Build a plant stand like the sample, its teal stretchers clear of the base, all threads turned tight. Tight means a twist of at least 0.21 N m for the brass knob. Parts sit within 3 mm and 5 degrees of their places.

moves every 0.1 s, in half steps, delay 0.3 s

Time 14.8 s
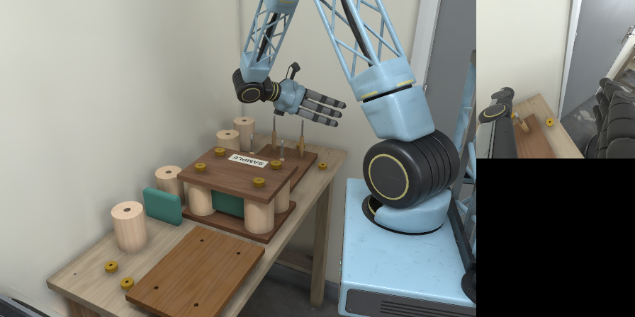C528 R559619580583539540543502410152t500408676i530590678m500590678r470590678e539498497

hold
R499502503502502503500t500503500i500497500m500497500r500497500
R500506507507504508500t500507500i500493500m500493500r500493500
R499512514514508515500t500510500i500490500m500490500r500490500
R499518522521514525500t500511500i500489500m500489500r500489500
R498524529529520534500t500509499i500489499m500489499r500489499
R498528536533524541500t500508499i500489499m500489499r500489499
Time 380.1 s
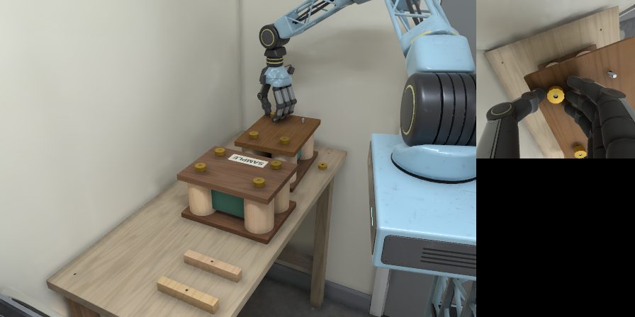C528 R527640621500600500566500425039t500468676i530530678m500531678r470530678e598518548

R499500498500504500500t500503500i500497500m500497500r500498500
R499500498500506500500t500505500i500495500m500494500r500496500
R499500498500508500500t500505500i500495500m500495500
R499500498500514500500t500505500i500495500m500495500r500496500
R500500500500544500500t500505500i500495500m500495500r500496500
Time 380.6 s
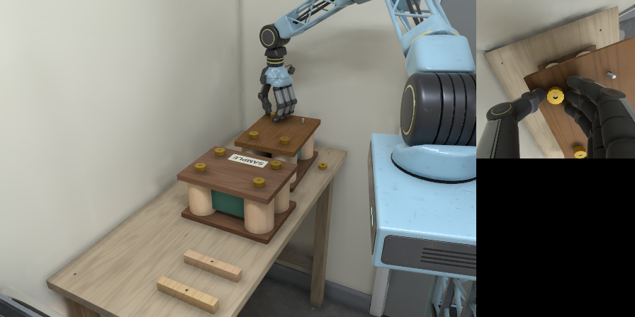C528 R527640621500600500565500424037t500468676i530529678m500529678r470529678e598518547

R500500500500574500500t500505500m500495500r500496500e483484494
R500500500500592500500t500501500i500499500m500500501r500499500
R500500500500596500500t500510497i500496499m500495498r500497499
R500500500501596497500t500519492i500492497m500490496r500493497
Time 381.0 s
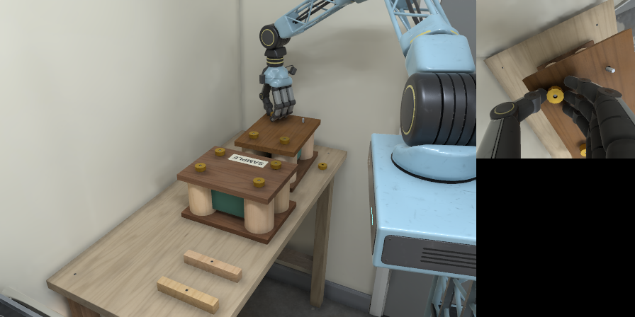C528 R527640621500600500547500412027t500473676i530523678m500524678r470524678e596516547

R502500499501596497500t500522491i500490497m500488496r500491497
R501500497500596500500t500519492i500494497m500489496r500494498e468480489
R500498496500598500500t500516495i500497500m500488497
R500498496499600498500t500513496i500501500m500489497r500500501
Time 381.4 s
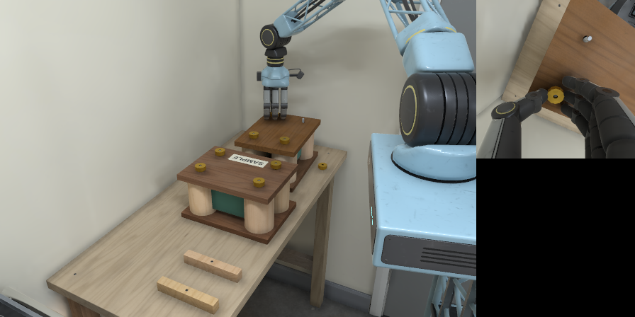C528 R527640621500600500482500402025t500476675i530517677m500524678r470519676e589511544

R499498494501600497500t500511496i500502501m500489497r500501501e461480488
R499498494501600497500t500508497i500503501m500490497r500503501
R499498494502600499500m500491498
R497498495502600499500t500507498i500503501m500492498r500503501
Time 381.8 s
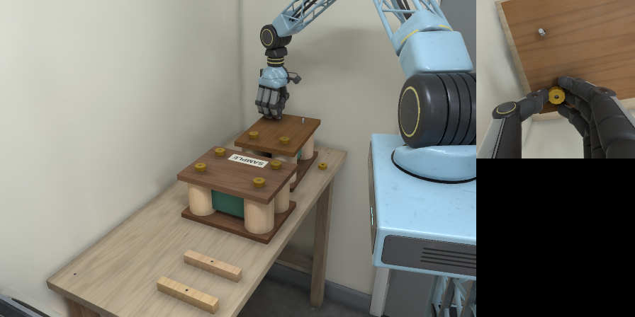C528 R527640621500600500423500437024t500477675i530513675m500525678r470516675e582507542

R498498497501600497500i500501501m500491498
R498498497499600498500t500510496r500499500
R498498497500602500500i500498500m500490498
R498498497502604499500t500511496
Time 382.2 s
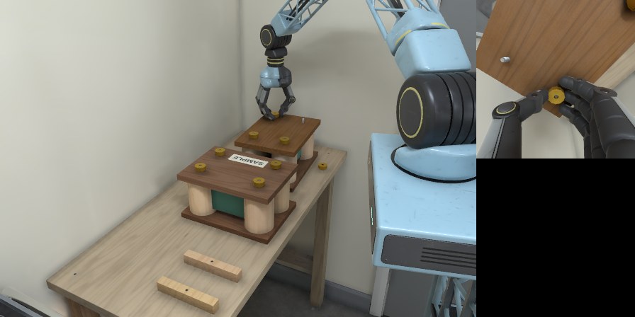C528 R527640621500600501400500502025t500476676i530516676m500525678r470518676e573504539

R496498498501604497500t500510497e455494487
R495500499499604498500t500509498i500500499m500491498
R497500499500606500500t500508498i500501500r500500501
R497500499501606497500t500508498m500492498r500501501
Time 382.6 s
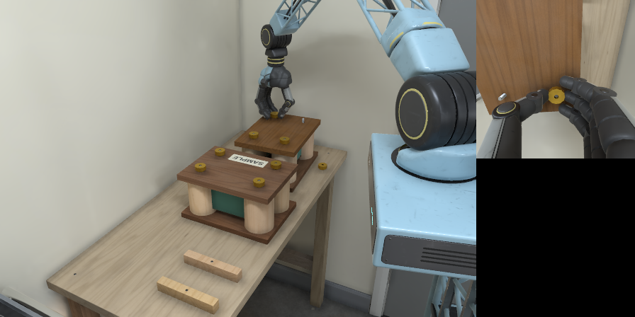C528 R527640621500600500434500575025t500476676i530515677m500525679r470517676e565502536

R497500499501604497500t500507498i500502501m500493498
R498500501499604498500t500505498r500502500
R498498501500604500500t500504498i500502500m500494498
R498498501502604499500i500502500r500502500
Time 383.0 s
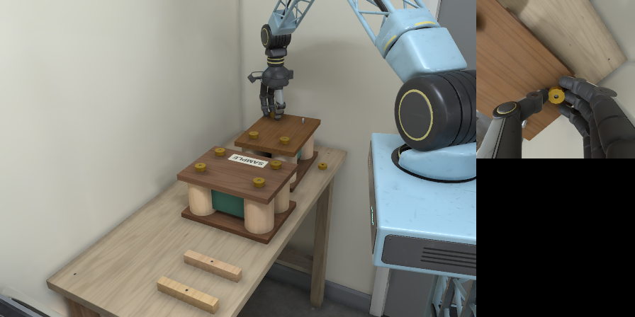C528 R527640620501600500493500600025t500476676i530515676m500525679r470518677e555502533

R500498500502604499500m500493498
R500498500500606500500t500507498i500499500m500492498r500499500e462508487
R500498500499606498500t500511496i500497499m500490497r500497499
R500498500501604497500t500512496
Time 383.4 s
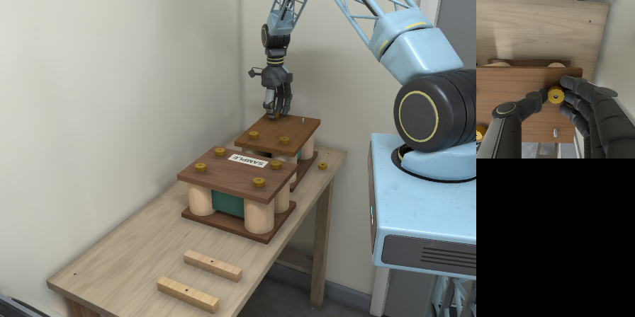C528 R527641621500600500569500573026t500475676i530518677m500524679r470520677e546502530

R500498500501600497500
R500498500502600499500t500510497i500499500
R503498501500600500500t500509497
R503498501502600499500t500508498i500501501m500491498r500501501
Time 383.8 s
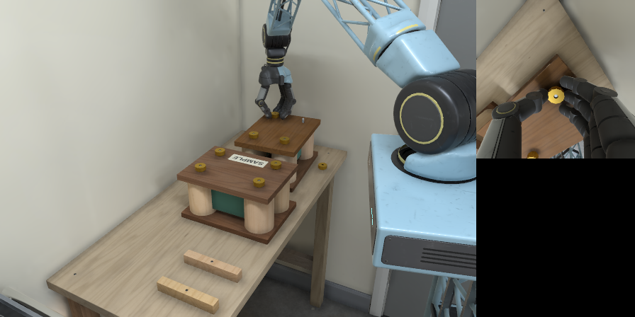C528 R526641620500600499600500507025t500476676i530515676m500525679r470517676e538505527

R503498501502600499500t500507498e468512489
R502496499502600499500m500492498
R503498498500600500500t500503499i500503501m500494498r500502501
R502498499500598500500r500502500
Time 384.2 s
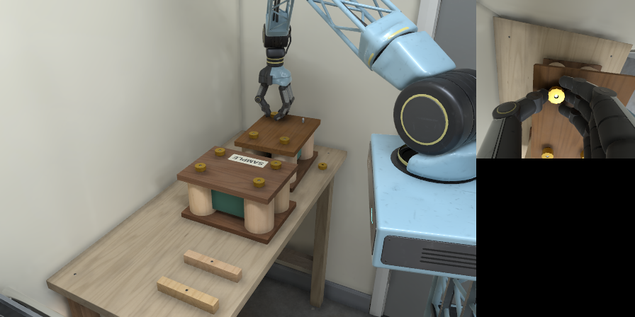C528 R526641621500600500580500441025t500476676i530516677m500525679r470518677e530508524

R502498499499594498500t500503499r500503500
R502498499499566498500m500494498r500502500
R502498499500530500500t500505498m500493498r500501500
Rt500507498i500499500r500499500
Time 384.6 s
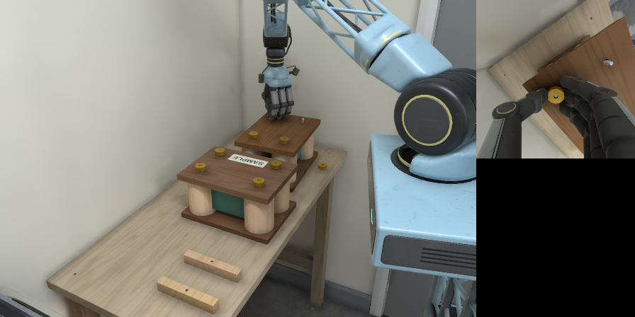C528 R526641621499600500531501405026t500475676i530518678m500524679r470520678e523511522

Rt500508497i500498499m500492497r500498499
Rt500507498m500493498r500498500
R502498499500496500500t500503499i500500499m500497499r500499500
R501496502500494500500t500499500i500501500m500501500r500501500
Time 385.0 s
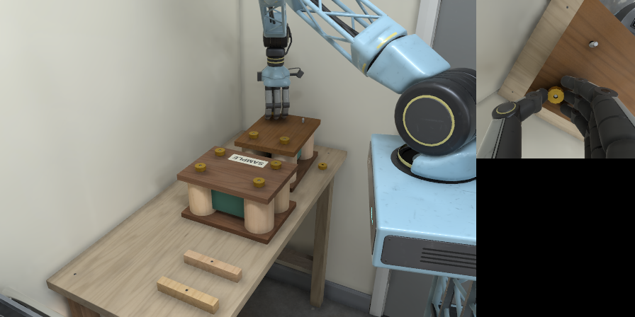C528 R527641621499600500510500401025t500475676i530518678m500524679r470520677e522512521

R501496502500492500500i500502501r500502500
R501496502500488500500t500498500i500503501m500501500r500503500
R501498502500462500500r500503500
R501500502500430500500t500497500i500504500m500502500r500504500
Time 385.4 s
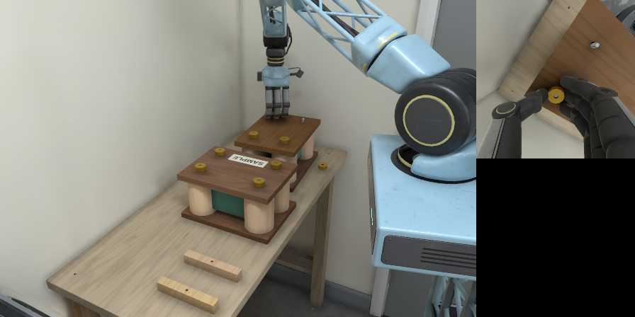C528 R527640621499600500514500401028t500474676i530518677m500526679r470520677e522512522

R500500500500408500500t500494500i500508500m500505499r500507500
R500500500500402500500i500510500m500506499r500507501
R499500498500400500500m500504499
R499500498498400501500m500501500
